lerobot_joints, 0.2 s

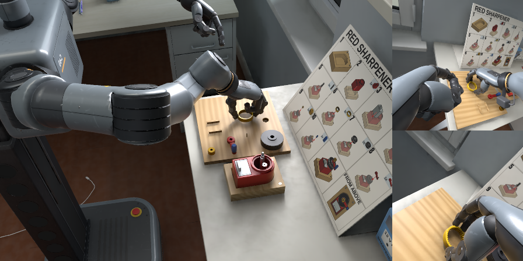R joints 95 58 -108 119 46 -51 92, 571 -50 913, -1 1 -100, 98 19 -1, 39, tips 17 19 123, 26 74 124, 6 75 124, -13 40 63. L joints 40 92 -40 117 -58 45 -134, 472 113 1066, -27 -77 -58, -93 7 35, 0, tips 35 -77 94, 29 -110 121, 6 -40 65, -13 -37 60. Torso joints 622. Base. Camera 389 -866 1690, 3 70 -71, 99 -12 -7
{"right_j1.pos": 95.4, "right_j2.pos": 58.4, "right_j3.pos": -108.2, "right_j4.pos": 119.2, "right_j5.pos": 46.0, "right_j6.pos": -50.5, "right_j7.pos": 92.3, "right_grip.pos": 40, "right_thumb_x.pos": 17.0, "right_thumb_y.pos": 19.4, "right_thumb_z.pos": 123.1, "right_index_x.pos": 26.0, "right_index_y.pos": 74.2, "right_index_z.pos": 124.4, "right_middle_x.pos": 5.6, "right_middle_y.pos": 74.7, "right_middle_z.pos": 124.1, "right_ring_x.pos": -13.2, "right_ring_y.pos": 40.5, "right_ring_z.pos": 62.8, "left_j1.pos": 39.6, "left_j2.pos": 92.1, "left_j3.pos": -39.5, "left_j4.pos": 116.7, "left_j5.pos": -58.4, "left_j6.pos": 44.6, "left_j7.pos": -133.9, "left_grip.pos": 0, "left_thumb_x.pos": 35.5, "left_thumb_y.pos": -77.5, "left_thumb_z.pos": 94.3, "left_index_x.pos": 29.5, "left_index_y.pos": -109.6, "left_index_z.pos": 120.9, "left_middle_x.pos": 5.6, "left_middle_y.pos": -39.9, "left_middle_z.pos": 64.7, "left_ring_x.pos": -13.0, "left_ring_y.pos": -37.4, "left_ring_z.pos": 59.7, "t1.pos": 622.4, "forward.pos": 0.0, "left.pos": 0.0, "turn_left.pos": 0.0}

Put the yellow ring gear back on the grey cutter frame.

{"right_j1.pos": 99.5, "right_j2.pos": 60.4, "right_j3.pos": -107.3, "right_j4.pos": 121.1, "right_j5.pos": 51.2, "right_j6.pos": -51.5, "right_j7.pos": 89.8, "right_grip.pos": 24, "right_thumb_x.pos": 17.9, "right_thumb_y.pos": 31.0, "right_thumb_z.pos": 121.2, "right_index_x.pos": 25.1, "right_index_y.pos": 67.6, "right_index_z.pos": 123.5, "right_middle_x.pos": 5.6, "right_middle_y.pos": 68.2, "right_middle_z.pos": 122.7, "right_ring_x.pos": -13.2, "right_ring_y.pos": 40.5, "right_ring_z.pos": 59.8, "left_j1.pos": 39.4, "left_j2.pos": 92.2, "left_j3.pos": -39.5, "left_j4.pos": 116.8, "left_j5.pos": -58.3, "left_j6.pos": 44.5, "left_j7.pos": -134.0, "left_grip.pos": 0, "left_thumb_x.pos": 35.5, "left_thumb_y.pos": -77.4, "left_thumb_z.pos": 94.3, "left_index_x.pos": 29.5, "left_index_y.pos": -109.4, "left_index_z.pos": 121.4, "left_middle_x.pos": 5.6, "left_middle_y.pos": -39.9, "left_middle_z.pos": 64.6, "left_ring_x.pos": -12.8, "left_ring_y.pos": -37.5, "left_ring_z.pos": 59.6, "t1.pos": 623.1, "forward.pos": 0.0, "left.pos": 0.0, "turn_left.pos": 0.0}
